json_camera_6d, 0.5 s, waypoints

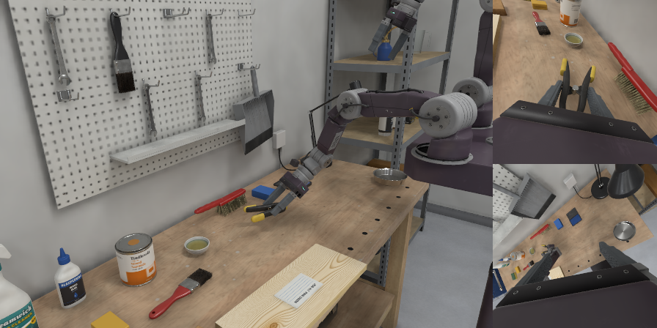R 502 -413 1366, -38 82 43, 81 7 59, 110. L 88 159 1344, -71 71 -2, -36 -33 87, 58. Camera 710, -3 -94 -35
{"right": {"position": [0.502, -0.413, 1.366], "rotation": [-0.453, -0.567, 0.688, 0.808, 0.066, 0.586], "gripper": 0.110}, "left": {"position": [0.088, 0.159, 1.344], "rotation": [-0.613, -0.623, -0.487, -0.357, -0.331, 0.873], "gripper": 0.058}}

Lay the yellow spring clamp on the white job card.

{"right": {"position": [0.501, -0.413, 1.366], "rotation": [-0.453, -0.567, 0.688, 0.808, 0.066, 0.586], "gripper": 0.110}, "left": {"position": [0.119, 0.211, 1.165], "rotation": [-0.541, -0.582, -0.607, -0.567, -0.280, 0.774], "gripper": 0.048}}
